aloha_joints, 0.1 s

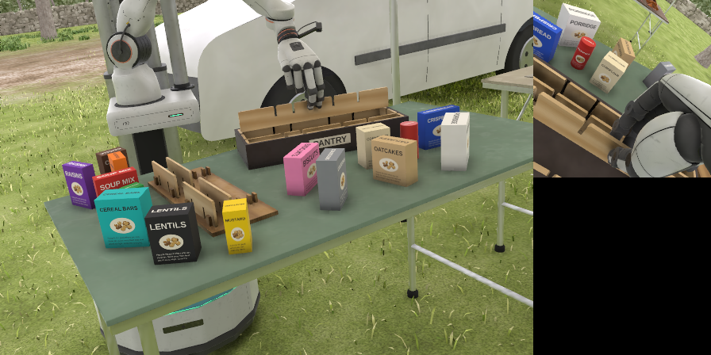R joints -65 25 108 -74 49 97, 434 499 130, 8 4 -100, 100 1 8, 0, tips 21 56 177, 33 78 178, 8 77 177, -15 61 79, -31 60 72. Torso joints 516. Base. Camera 1948 50 491, -92 17 -34, 23 97 -12
[-1.127, 0.438, 1.881, -1.284, 0.851, 1.698, 0.00, 0.021, 0.056, 0.177, 0.033, 0.078, 0.178, 0.008, 0.077, 0.177, -0.015, 0.061, 0.079, -0.031, 0.060, 0.072, 0.516, 0.000, 0.000, 0.000]

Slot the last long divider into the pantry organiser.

[-1.128, 0.451, 1.883, -1.296, 0.843, 1.721, 0.00, 0.023, 0.076, 0.169, 0.032, 0.069, 0.175, 0.008, 0.067, 0.172, -0.014, 0.061, 0.079, -0.031, 0.059, 0.072, 0.516, 0.000, 0.000, 0.000]
